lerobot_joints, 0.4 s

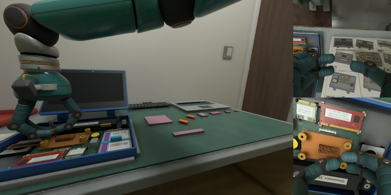R joints 124 16 -89 75 102 -78 -22, 457 140 33, 0 0 -100, -26 97 0, 4, tips 0 -11 129, 12 7 129, -12 13 131. L joints 108 104 -52 119 118 -108 -42, 371 342 248, 0 1 -100, 1 100 1, 24, tips 0 22 129, 12 -20 131, -12 -20 130. Torso joints 400. Base. Camera 188 -24 163, 95 -25 -18, -25 -97 0
{"right_j1.pos": 123.6, "right_j2.pos": 16.3, "right_j3.pos": -88.9, "right_j4.pos": 74.5, "right_j5.pos": 101.7, "right_j6.pos": -77.8, "right_j7.pos": -22.4, "right_grip.pos": 3, "right_thumb_x.pos": 0.0, "right_thumb_y.pos": -11.1, "right_thumb_z.pos": 129.2, "right_index_x.pos": 11.5, "right_index_y.pos": 6.5, "right_index_z.pos": 129.5, "right_middle_x.pos": -11.5, "right_middle_y.pos": 12.7, "right_middle_z.pos": 130.9, "left_j1.pos": 108.4, "left_j2.pos": 103.6, "left_j3.pos": -52.2, "left_j4.pos": 118.8, "left_j5.pos": 118.5, "left_j6.pos": -107.6, "left_j7.pos": -42.1, "left_grip.pos": 19, "left_thumb_x.pos": 0.0, "left_thumb_y.pos": 21.5, "left_thumb_z.pos": 129.3, "left_index_x.pos": 11.5, "left_index_y.pos": -19.7, "left_index_z.pos": 130.7, "left_middle_x.pos": -11.5, "left_middle_y.pos": -20.4, "left_middle_z.pos": 130.5, "t1.pos": 400.2, "forward.pos": 0.0, "left.pos": 0.0, "turn_left.pos": 0.0}

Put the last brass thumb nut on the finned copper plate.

{"right_j1.pos": 123.3, "right_j2.pos": 16.0, "right_j3.pos": -89.0, "right_j4.pos": 73.7, "right_j5.pos": 101.3, "right_j6.pos": -77.7, "right_j7.pos": -23.2, "right_grip.pos": 0, "right_thumb_x.pos": 0.0, "right_thumb_y.pos": -8.6, "right_thumb_z.pos": 127.9, "right_index_x.pos": 11.5, "right_index_y.pos": 6.6, "right_index_z.pos": 129.4, "right_middle_x.pos": -11.5, "right_middle_y.pos": 9.5, "right_middle_z.pos": 128.8, "left_j1.pos": 108.4, "left_j2.pos": 103.6, "left_j3.pos": -52.2, "left_j4.pos": 118.8, "left_j5.pos": 118.5, "left_j6.pos": -107.6, "left_j7.pos": -42.1, "left_grip.pos": 19, "left_thumb_x.pos": 0.0, "left_thumb_y.pos": 22.1, "left_thumb_z.pos": 129.3, "left_index_x.pos": 11.5, "left_index_y.pos": -19.6, "left_index_z.pos": 130.8, "left_middle_x.pos": -11.5, "left_middle_y.pos": -20.3, "left_middle_z.pos": 130.5, "t1.pos": 400.2, "forward.pos": 0.0, "left.pos": 0.2, "turn_left.pos": 0.0}
